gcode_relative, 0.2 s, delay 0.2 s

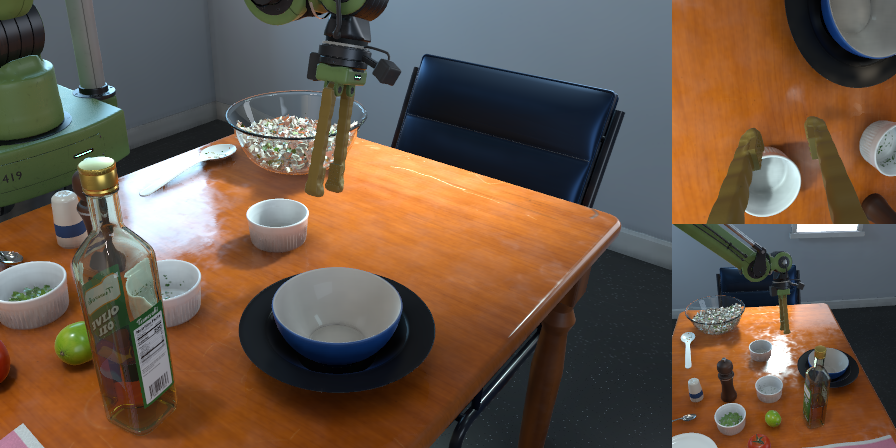R 736 96 129, 4 -28 -96, 15 -95 29, 40. Camera 1268 -532 523, -55 68 -49, 77 63 0

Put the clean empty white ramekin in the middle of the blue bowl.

G91 G1 X-36.1 Y18.2 Z-6.4 A2.5 B0.5 C0.2 S40.0
